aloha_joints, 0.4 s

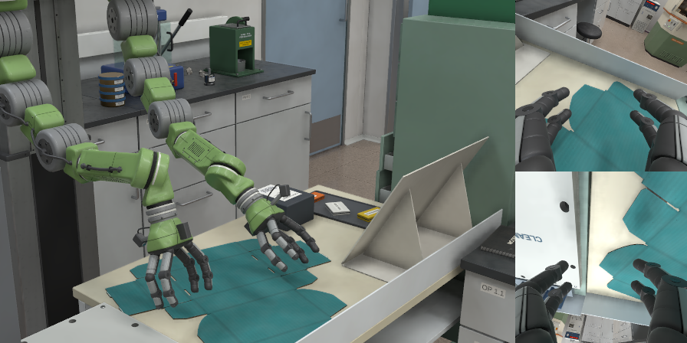R joints 1 26 25 49 150 89 52, 722 -225 912, 42 -6 -91, -15 98 -13, 94, tips 18 -55 147, 18 55 146, -18 55 146, -18 -55 146. L joints -18 33 16 37 139 42 -46, 804 35 924, 82 4 -57, 22 -94 25, 93, tips 18 55 147, 18 -54 147, -18 -54 147, -18 54 147. Torso joints 767. Base. Camera 1667 -1087 1607, -62 71 -33, 75 66 0
[-0.322, 0.571, 0.278, 0.652, 2.430, 0.737, -0.800, 0.74, 0.018, 0.055, 0.147, 0.018, -0.054, 0.147, -0.018, -0.054, 0.147, -0.018, 0.054, 0.147, 0.022, 0.450, 0.444, 0.852, 2.626, 1.562, 0.913, 0.74, 0.018, -0.055, 0.147, 0.018, 0.055, 0.146, -0.018, 0.055, 0.146, -0.018, -0.055, 0.146, 0.767, 0.000, 0.000, 0.000]

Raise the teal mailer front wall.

[-0.321, 0.570, 0.281, 0.658, 2.435, 0.746, -0.811, 0.74, 0.018, 0.055, 0.147, 0.018, -0.055, 0.147, -0.018, -0.055, 0.147, -0.018, 0.055, 0.147, 0.022, 0.453, 0.447, 0.853, 2.622, 1.570, 0.910, 0.75, 0.018, -0.055, 0.147, 0.018, 0.055, 0.146, -0.018, 0.055, 0.146, -0.018, -0.055, 0.146, 0.750, 0.000, 0.000, 0.000]
